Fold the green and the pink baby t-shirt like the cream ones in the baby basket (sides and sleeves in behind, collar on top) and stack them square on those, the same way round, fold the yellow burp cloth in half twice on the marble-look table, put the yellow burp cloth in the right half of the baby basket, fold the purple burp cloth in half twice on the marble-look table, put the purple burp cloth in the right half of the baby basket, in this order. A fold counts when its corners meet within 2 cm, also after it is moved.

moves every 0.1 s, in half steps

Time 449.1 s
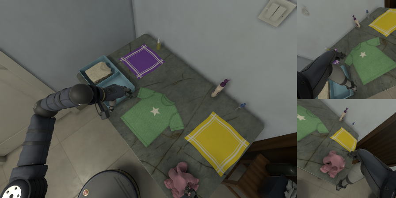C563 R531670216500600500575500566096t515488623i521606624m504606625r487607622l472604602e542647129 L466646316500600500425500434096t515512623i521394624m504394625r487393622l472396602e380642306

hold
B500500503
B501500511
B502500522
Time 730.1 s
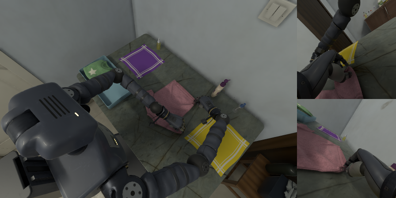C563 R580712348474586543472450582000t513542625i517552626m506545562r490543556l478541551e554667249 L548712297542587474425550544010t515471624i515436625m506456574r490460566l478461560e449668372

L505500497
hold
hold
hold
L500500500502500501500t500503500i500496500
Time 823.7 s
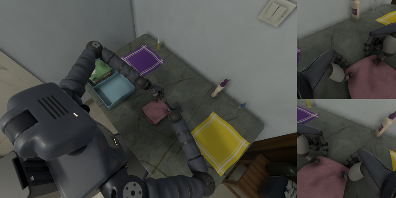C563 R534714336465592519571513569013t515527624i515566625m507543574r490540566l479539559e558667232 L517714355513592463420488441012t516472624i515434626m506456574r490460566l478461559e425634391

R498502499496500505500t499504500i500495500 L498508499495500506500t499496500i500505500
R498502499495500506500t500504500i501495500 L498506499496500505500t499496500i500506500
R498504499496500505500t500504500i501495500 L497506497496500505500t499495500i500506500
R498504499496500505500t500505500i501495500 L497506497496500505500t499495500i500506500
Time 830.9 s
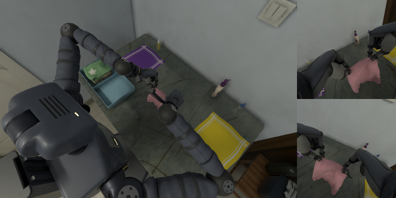C563 R525657328483593533572489569000t516537625i517551625m507545563r490543556l478542551e565643236 L508657347529593477420511442000t516463625i517449626m506455563r490457556l478458551e407607389

R500482500501500498500 L500484500501500498500
L500492500501500498500
hold
hold
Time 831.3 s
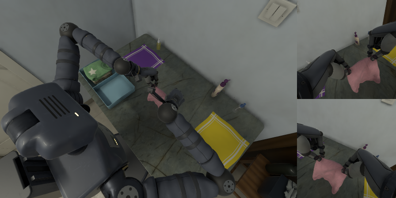C563 R525655328483593533572489569000t516537625i517551625m507545563r490543556l478542551e565642237 L508656347530593478420512442000t516463625i517449626m506455563r490457556l478458551e406607389

hold
hold
hold
hold
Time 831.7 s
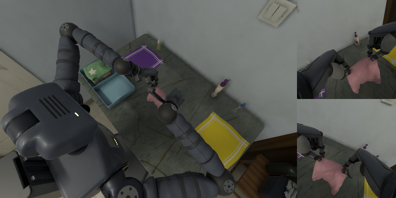C563 R525655328483593533572489569000t516537625i517551625m507545563r490543556l478542551e565642237 L508656347530593478420512442000t516463625i517449626m506455563r490457556l478458551e406607389

hold
hold
hold
hold
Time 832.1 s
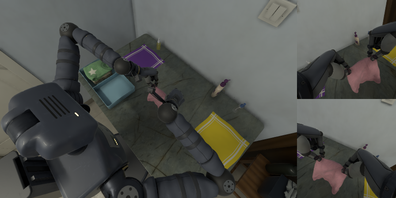C563 R525655328483593533572489569000t516537625i517551625m507545563r490543556l478542551e565642237 L508656347529593478420512442000t516463625i517449626m506455563r490457556l478458551e406607389

hold
hold
hold
hold
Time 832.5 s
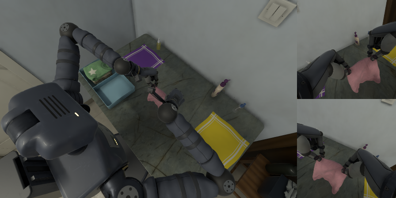C563 R525655328483593533572489569000t516537625i517551625m507545563r490543556l478542551e565642237 L508656347529593478420512442000t516463625i517449626m506455563r490457556l478458551e406607389

hold
hold
B500500505
B500500515
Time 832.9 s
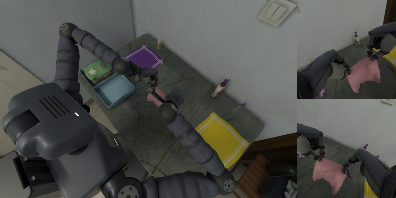C563 R524655329482593533571489570000t516537625i517551625m507545563r490543556l478542551e565642237 L507656348530593478420512441000t516463625i517449626m506455563r490457556l478458551e406607389

B500500526
R496498502501500498500 B500500536
L496498502 B500500545
B500500553
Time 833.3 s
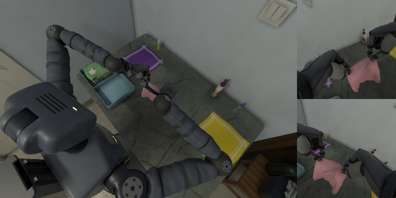C563 R515655339479593531562488578000t516537625i517551625m507545563r490543556l478542551e566642251 L495656356532593482428512432000t516463625i517449626m506455563r490457556l478458551e392607385

R499500502 B500500560
L499500502500498500500 B500500566
B500500571
B500500575
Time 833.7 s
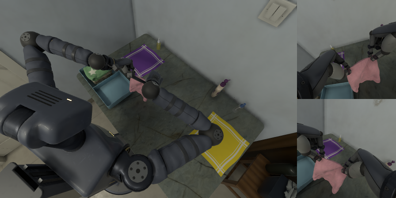C563 R495655354473593526544488589000t516537625i517551625m507545563r490543556l478542551e564642278 L473656367535593489444512418000t516463625i517449626m506455563r490457556l478458551e367607374

L498500499 B500500577
Lt502475490 B500500578
B500500578
B500500576
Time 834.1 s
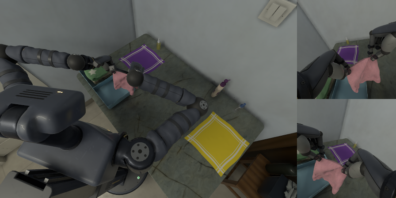C563 R470655366468593519522488597000t516537625i517551625m507545563r490543556l478542551e555642309 L445656373537593498466512407000t516463625i517449626m506455563r490457556l478458551e341607355

B500500572
B500500567
B500500562
B500500555
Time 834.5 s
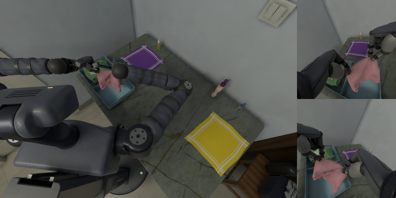C563 R447655371465593512502488599000t516537625i517551625m507545563r490543556l478542551e542642333 L421656373536593505485512402000t515463625i517449626m506455563r490457556l478458551e322607333

B500500546
L503500500 B500500537
B500500527
R503500500 B500500517
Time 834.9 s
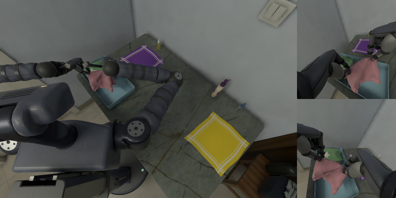C563 R435655372464593508492488599000t516537625i517551625m507545563r490543556l478542551e531642345 L409656371536593509496512401000t515463625i517449626m506455563r490457556l478458551e314607319

L503498500 B501500507
R503500500 B509500502
R503500500499500502500 B523500500
B536500499
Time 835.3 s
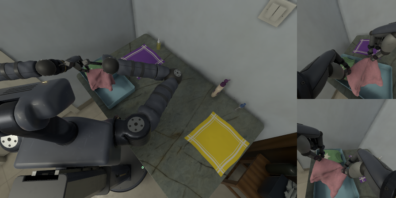C563 R434655377463593508491488599000t516537625i517551625m507545563r490543556l478542551e530642351 L408655376535593510496512401000t515463625i517449626m506455563r490457556l478458551e313607322

B541500499
B535500500
L500500497500502500500 B521500500
L502494488
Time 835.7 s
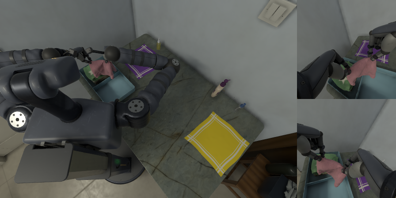C563 R433656393463593507491489599000t516537625i517551625m507545563r490543556l478542551e530642366 L408657392536593508495511401000t515463625i517449626m506455563r490457556l478458551e312607337

hold
hold
hold
hold
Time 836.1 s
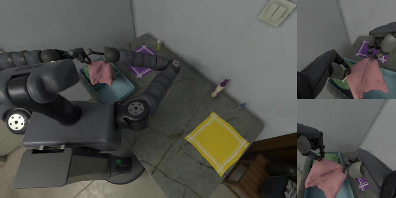C563 R434655391463593507491488599000t516537625i517551625m507545563r490543556l478542551e530642365 L408656390536593509495512401000t515463625i517449626m506455563r490457556l478458551e312607337

hold
hold
hold
hold
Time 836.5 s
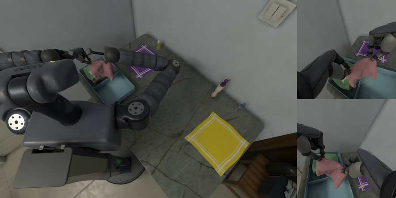C563 R434655391463593508491488599000t516537625i517551625m507545563r490543556l478542551e530642365 L408656390536593509495512401000t515463625i517449626m506455563r490457556l478458551e312607337

hold
hold
hold
hold
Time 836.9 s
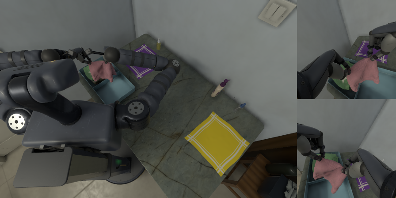C563 R434655391463593508491488599000t516537625i517551625m507545563r490543556l478542551e530642365 L408656390536593509495512401000t515463625i517449626m506455563r490457556l478458551e312607337

hold
hold
hold
hold
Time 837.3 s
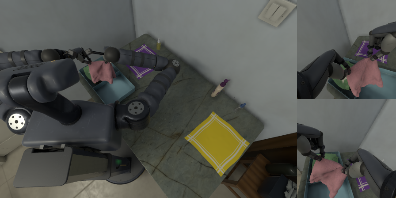C563 R433655391463593507491488599000t516537625i517551625m507545563r490543556l478542551e530642365 L408656390536593509495512401000t515463625i517449626m506455563r490457556l478458551e312607337

hold
hold
hold
hold
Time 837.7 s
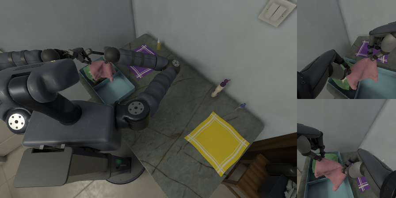C563 R433655391463593507491488599000t516537625i517551625m507545563r490543556l478542551e530642365 L408656390536593509495512401000t515463625i517449626m506455563r490457556l478458551e312607337

hold
hold
hold
hold
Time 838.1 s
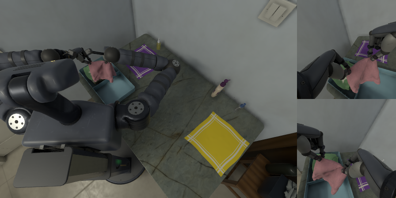C563 R433655391463593507491488599000t516537625i517551625m507545563r490543556l478542551e530642365 L408656390536593509495512401000t515463625i517449626m506455563r490457556l478458551e312607337

hold
hold
hold
hold
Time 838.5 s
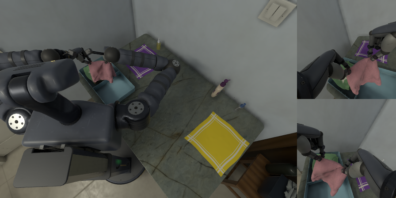C563 R434655391463593507491488599000t516537625i517551625m507545563r490543556l478542551e530642365 L408656390536593509495512401000t515463625i517449626m506455563r490457556l478458551e312607337

hold
hold
hold
hold
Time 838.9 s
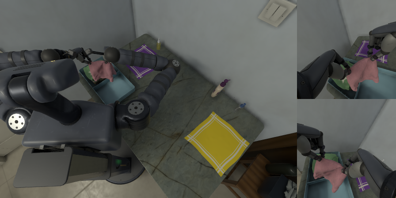C563 R434655391463593507491488599000t516537625i517551625m507545563r490543556l478542551e530642365 L408656390536593509495512401000t515463625i517449626m506455563r490457556l478458551e312607337

hold
hold
hold
hold
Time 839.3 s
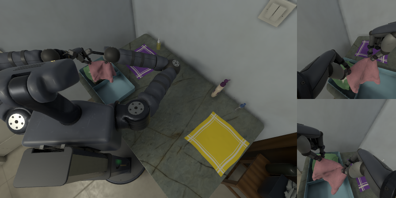C563 R434655391463593507491488599000t516537625i517551625m507545563r490543556l478542551e530642365 L408656390536593509495512401000t515463625i517449626m506455563r490457556l478458551e312607337

hold
hold
hold
hold
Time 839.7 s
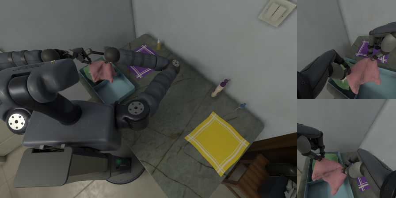C563 R434655391463593507491488599000t516537625i517551625m507545563r490543556l478542551e530642365 L408656390536593509495512401000t515463625i517449626m506455563r490457556l478458551e312607337

hold
hold
hold
hold
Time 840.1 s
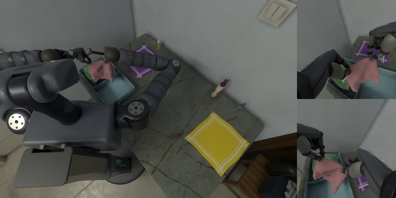C563 R434655391463593507491488599000t516537625i517551625m507545563r490543556l478542551e530642365 L408656390536593509495512401000t515463625i517449626m506455563r490457556l478458551e312607337

hold
hold
hold
hold
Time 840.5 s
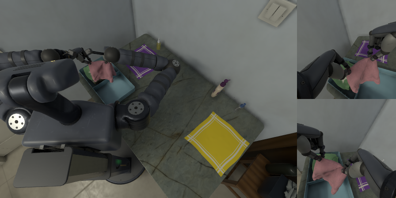C563 R434655391463593507491488599000t516537625i517551625m507545563r490543556l478542551e530642365 L408656390536593509495512401000t515463625i517449626m506455563r490457556l478458551e312607337

hold
hold
hold
hold
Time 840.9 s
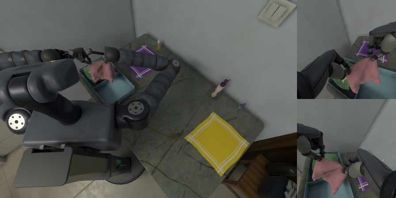C563 R434655391463593507491488599000t516537625i517551625m507545563r490543556l478542551e530642365 L408656390536593509495512401000t515463625i517449626m506455563r490457556l478458551e312607337

hold
R503500503500502500500 L502500504500502500500
R503500505500504500500 L504500511500504500500
R504500511503506500500 L506500518503506500500
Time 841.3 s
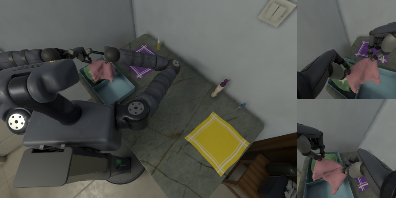C563 R434655392463593508493488599000t516537625i517551625m507545563r490543556l478542551e530642365 L408656392536593509493512401000t515463625i517449626m506455563r490457556l478458551e312607337

R506500515503508500500 L506500524503508500500
R509500518503512500500 L508500528503512500500
R510498519504514498500 L510500532503512500500
R509498521504512498500 L509500533504512498500
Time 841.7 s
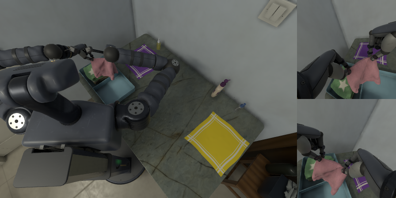C563 R436655396465593514502485599000t516537625i517551625m507545563r490543556l478542551e529642366 L410656398537593508485514402000t515463625i517449626m506455563r490457556l478458551e314608339

R507500519503512500500 L509498533504512498500
R507500519503514500500 L510498532503512500500
R509500521504514498500 L510500532503514500500e511498512
R509500521506512500500 L509500533504512498500e511498512
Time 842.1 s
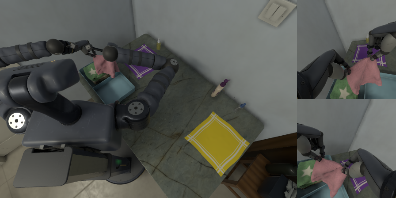C563 R438655401467592520512483598000t516537625i517551625m507545563r490543556l478542551e528642367 L412656405538592506475516405000t515463625i517449626m506455563r490457556l478458551e316609342

R507500519503512500500 L509500533504512498500
R506500521503514500500 L510500532503512500500
R506500521504514498500 L509500533503512500500
R506500521504512498500 L509500533504512498500
